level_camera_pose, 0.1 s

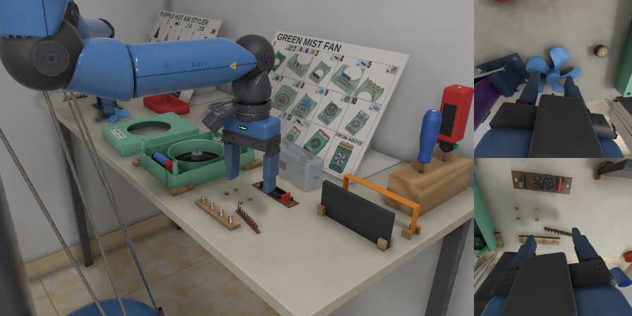R 25 372 712, 0 100 -1, 79 0 -61, 74. L -394 415 1270, -1 100 0, 18 0 -98, 50. Base. Camera 451, 0 42 91, 100 0 0
R506593428500600499579500439074 L402604568499600500518500402050 B500500500

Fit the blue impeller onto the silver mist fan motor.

L402605568499600500518500402050
